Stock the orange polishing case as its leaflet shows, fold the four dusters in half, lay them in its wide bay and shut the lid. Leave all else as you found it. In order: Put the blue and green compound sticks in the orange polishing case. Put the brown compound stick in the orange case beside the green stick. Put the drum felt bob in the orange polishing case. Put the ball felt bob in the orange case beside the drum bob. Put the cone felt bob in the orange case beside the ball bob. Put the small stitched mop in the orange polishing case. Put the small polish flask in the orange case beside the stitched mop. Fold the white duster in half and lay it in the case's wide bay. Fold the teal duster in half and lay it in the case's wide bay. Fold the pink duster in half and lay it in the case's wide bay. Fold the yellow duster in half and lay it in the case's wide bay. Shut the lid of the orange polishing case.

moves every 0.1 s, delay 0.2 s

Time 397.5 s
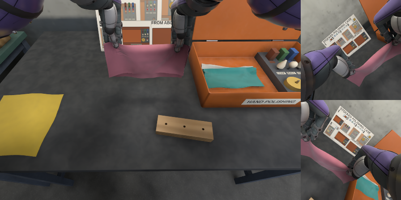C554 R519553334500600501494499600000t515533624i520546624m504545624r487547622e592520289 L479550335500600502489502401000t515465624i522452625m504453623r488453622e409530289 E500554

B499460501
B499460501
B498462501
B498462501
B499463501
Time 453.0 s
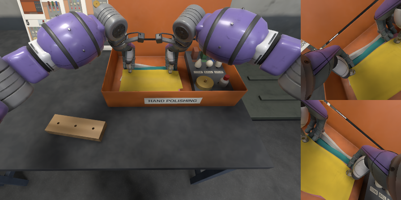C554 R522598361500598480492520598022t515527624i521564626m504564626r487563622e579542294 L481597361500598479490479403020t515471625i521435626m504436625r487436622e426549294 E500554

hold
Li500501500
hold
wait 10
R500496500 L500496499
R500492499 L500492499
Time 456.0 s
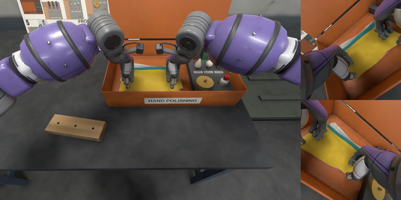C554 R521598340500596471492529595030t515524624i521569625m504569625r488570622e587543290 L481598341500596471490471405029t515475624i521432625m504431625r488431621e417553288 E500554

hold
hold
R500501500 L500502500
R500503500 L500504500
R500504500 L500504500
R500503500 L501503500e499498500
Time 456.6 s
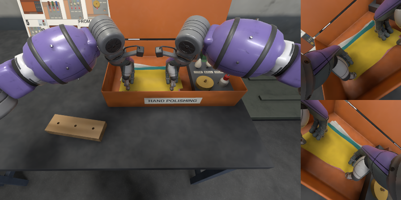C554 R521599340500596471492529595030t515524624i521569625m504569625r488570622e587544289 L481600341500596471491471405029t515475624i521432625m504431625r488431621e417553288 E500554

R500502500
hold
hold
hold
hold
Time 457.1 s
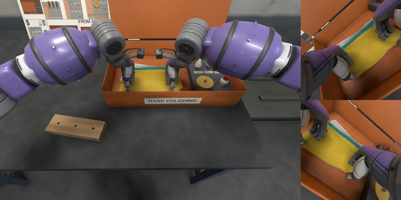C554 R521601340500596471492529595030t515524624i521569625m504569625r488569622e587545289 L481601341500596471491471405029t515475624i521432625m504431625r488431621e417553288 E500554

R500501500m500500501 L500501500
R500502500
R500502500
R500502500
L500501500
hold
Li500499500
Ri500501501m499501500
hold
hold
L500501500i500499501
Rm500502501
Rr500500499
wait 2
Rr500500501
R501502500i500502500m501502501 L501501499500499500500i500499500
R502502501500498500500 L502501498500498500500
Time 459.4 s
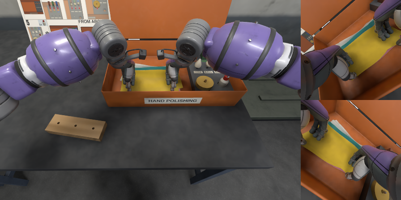C554 R522601341501596471488528595029t515524624i521568625m505568625r488569622e588545289 L482601340501596471495471404029t515475624i521431626m504431625r488431621e418554289 E500554

R504501504500497500500m499504501 L504501498500497500500
R504501503500497500500 L504501498500497500500
R505501503500497499500m500504501 L503501498500497500500
R505502504500497499500m500504501 L503501498500497500500i501499499
R504502504500496500500i500503500 L504501498500496500500
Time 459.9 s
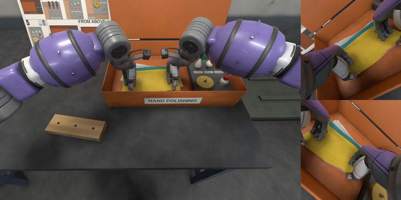C554 R524601343503596471481529594029t515524624i521568625m504569625r488569622e588544289 L484601339503596471501471404029t515475624i521431626m504431625r488431621e419554289 E500554

hold
Ri500503501
R502502501 L500500500i500500501
Rm499504502
Ri500503501
Li499500500
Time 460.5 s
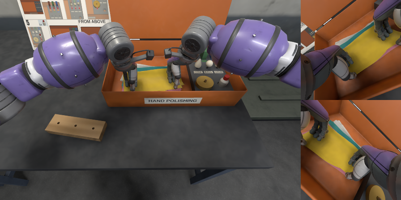C554 R525601344504596472477528593030t515524624i521568626m504569625r488570622e589544289 L485601338504596471505471404029t515475624i522431625m504431625r488431621e420555289 E500554

hold
Ri500504500 Li499501500
Rm500503501
R502500500 L500499500
R502498500 L500496500
R501494501m500503501 L500492501i501500500
R500489502i501501500 L500489502
R500484503i500499500m501500500 L501484503
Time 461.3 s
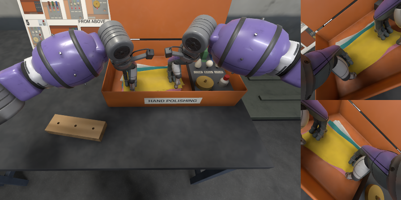C554 R525599344504596472478528593032t515524624i521572626m504571626r488570622e589544289 L485599338504596471505471404029t515475624i521432625m504431625r488431621e420554289 E500554

R500479504i500497500m500498499 L501479504
R500476505m500497499 L500476505
R500475505 L500475505
R500474504 L500474504
R500476502 L500476503
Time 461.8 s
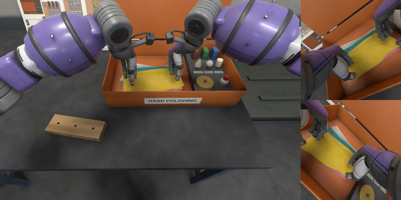C554 R525588346504596472478528593030t515524624i521569626m504569625r488570622e588539290 L485588340504596471505471404029t515475624i521432625m504431625r488431621e421549292 E500554

R500480502 L500480502
R500486501e499490502 L500486500
R500491500 L500492500
hold
R500500500 L500500500
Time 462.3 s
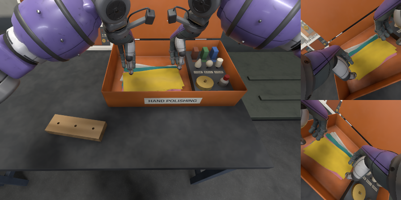C554 R525579347504596472478528593030t515524624i521569626m504569625r488570622e588534291 L485578341504596471505471404029t515475624i521432625m504431625r488431621e422545294 E500554

hold
Rt500499500i500502500m500501500r500502500
R502493502502500500500t500493500i500507500m500507500r500507500 L497497498501500500500
R505482504504501500500t500492500i500508500m500508500r500508500 L492492495502501500500
R508473506508502501500 L488488493504503501500e484492494
R511467508511503501500m500503500 L486485491506504501500
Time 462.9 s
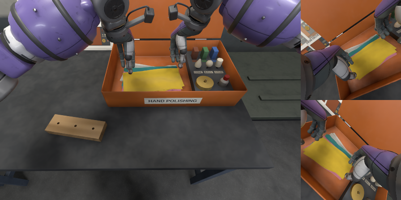C554 R526575348504597474478526594041t515519624i521575626m504575625r488576622e589532291 L484577340504596473505473404029t515475624i521432625m504431625r488431621e420544293 E500554

R511464510512503501500 L485484490506504501500
R512461513513503501500 L482484490506504502500
R511461516514504501500 L480486490507505501500
R509464518513504502500e506486496 L479489491506505500500
R508464520514504502500 L477492492505505500500
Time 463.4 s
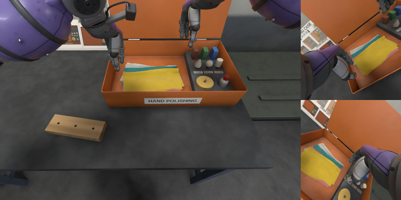C554 R532555355501600498484503599046t515516624i521577626m504578626r488578622e594526288 L474569336500599485497485401029t515475624i521432625m504431625r488431621e409541287 E500554

R508466521514504501500 L476494493505505499500
R509465522514503501500 L475496492506506499500
R508466522514503502500 L475498492506506499500
R507466523515504502500 L474498493505506499500e474494470
R507469524514504501500 L474497493505505499500
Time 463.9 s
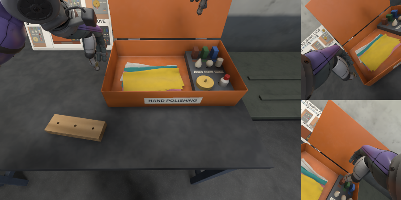C554 R537535368498597524491476597046t515516624i521577626m504578626r488578622e595520287 L461565331500600496486496401029t515475624i521432625m504431625r488431621e394540274 E500554

R505471528513503501500 L473498492505505499500
R502474531512502501500 L474498492505506499500
R501475534511502500500e485492508 L474498493506506498500
R500477535511502500500 L473498493506506498500
R499479534511502500500 L475498493505506499500
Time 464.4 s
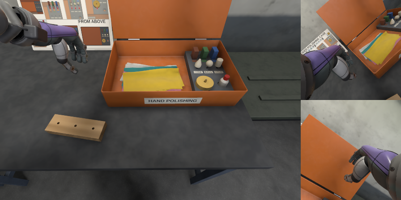C554 R539520384499589545496455589046t515516624i521577626m504578626r488578622e589517290 L447564328503600507476507403029t515475624i521432625m504431625r488431621e382536256 E500554

R500480533511502500500 L476498493505505499500
R500482528510502501500 L479498494505504499500
R499485524508502501500 L482499495504504499500
R500491515 L489499497
R500497506
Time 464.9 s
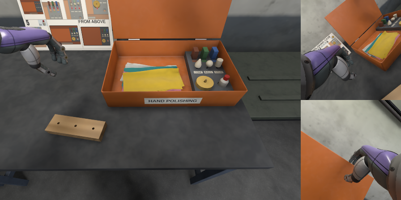C554 R539509401500580560500440580047t515516624i521577626m504578626r488578622e578514295 L435563325505599516467517407029t515475624i521432625m504431625r488431621e376529238 E500554

R500500501501500500500
R500501500 L500500500
L500500500
L508501503
L519501506499499501500
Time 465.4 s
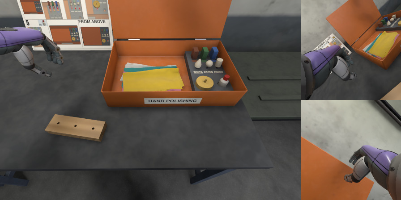C554 R539508403500579561500439579047t515516624i521577626m504578626r488578622e577514296 L434563325506599516467517407029t515475624i521432625m504431625r488431621e375528237 E500554

L529501510497498501500
L536502513495498501500
L541502514495498502500e523519553
L543502514495497502500e528515553
L544502515495497502500e531511551
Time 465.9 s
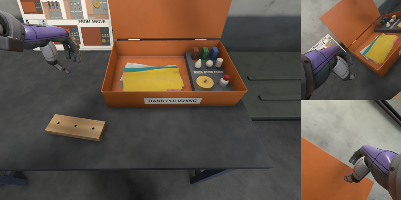C554 R539508403500579561500439579047t515516624i521577626m504578626r488578622e577514296 L450564330504599510469510405029t515475624i521432625m504431625r488431621e383537257 E500554

L543503514495498502500
L544502514495498502500
L543503514495497502500
L543504514495497501500
L543506513496497501500
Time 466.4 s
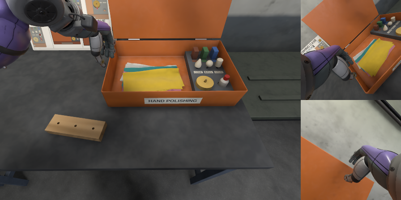C554 R539508403500579561500439579047t515516624i521577626m504578626r488578622e577514296 L473565337500600499474499403029t515475624i521432625m504431625r488431621e403541282 E500554

L543509511496497501500
L543510511495497501500e541499522
L543512510495497501500e543498520
L542512510495497501500e543499516
L541514510495497501500
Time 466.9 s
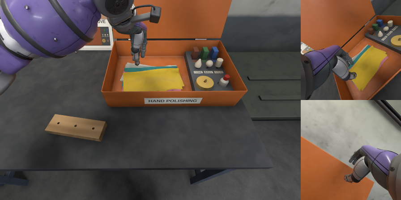C554 R539508403500579561500439579047t515516624i521577626m504578626r488578622e577514296 L497570343498599489480489403029t515475624i521432625m504431625r488431621e426542296 E500554

L541515510495496501500
L539519509496497501500
L535523508497498500500
L529527507
L523531507
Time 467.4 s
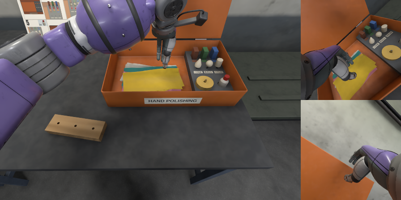C554 R539508403500579561500439579047t515516624i521577626m504578626r488578622e577514296 L519580348497598479486479403029t515475624i521432625m504431625r488431621e450543301 E500554

L515530507
L508526507
L503518508
L500509508
L500504508
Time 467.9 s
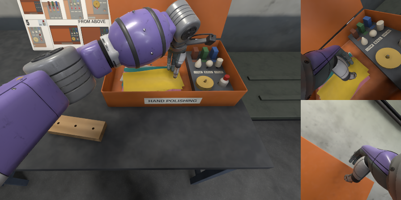C554 R539508403500579561500439579047t515516624i521577626m504578626r488578622e577514296 L526594352497598479486479403029t515475624i521432625m504431625r488431621e459548299 E500554

L500503508
L500503509
L499503509e505495502
L500502508e504493502
L500502508e505494501
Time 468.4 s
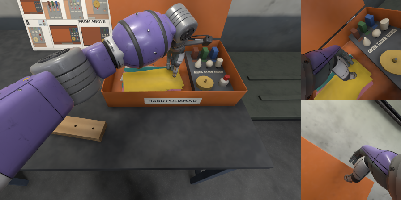C554 R539508403500579561500439579047t515516624i521577626m504578626r488578622e577514296 L526596356497598479486479403029t515475624i521432625m504431625r488431621e462547299 E500554

L500502508e505494501
L500503508e505494501
L500504508e506495501
L500503507e506496501
L499499504e502495501
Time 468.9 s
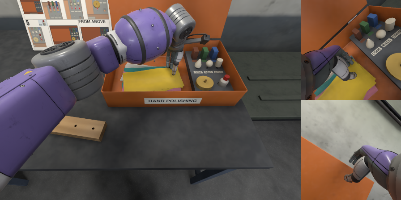C554 R539508403500579561500439579047t515516624i521577626m504578626r488578622e577514296 L526598361497598479486479403029t515475624i521432625m504431625r488431621e465544299 E500554

L498494501e498493503
L496490500e494489504
L495487499
L494486498
L493486497e489491503
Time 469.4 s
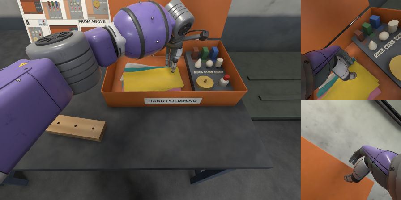C554 R539508403500579561500439579047t515516624i521577626m504578626r488578622e577514296 L525594362497598480486480403029t515475624i521432625m504431625r488431621e463540301 E500554

L493486496e489489503
L493486496
L492486496
L493487497
L494488497
